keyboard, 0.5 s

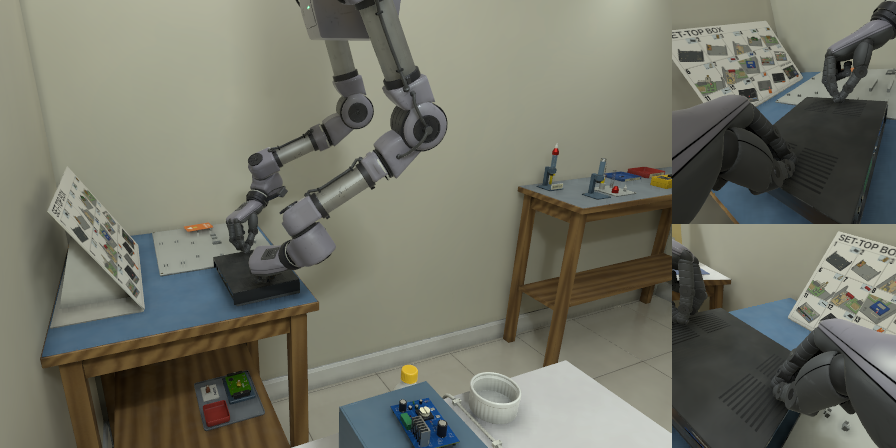R -243 515 1208, 11 92 -37, -73 -18 -66, 0, tips 15 45 123, 21 52 125, 5 46 121, -12 43 55, -28 40 51. L -161 516 1040, -12 87 48, 94 25 -21, 0, tips 15 -45 122, 21 -52 126, 5 -46 119, -12 -43 56, -28 -40 51. Base. Camera 566, 0 34 94, 100 -1 0

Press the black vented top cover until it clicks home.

R> d1 r8 s1 L> r9 thumb 0 -1 1
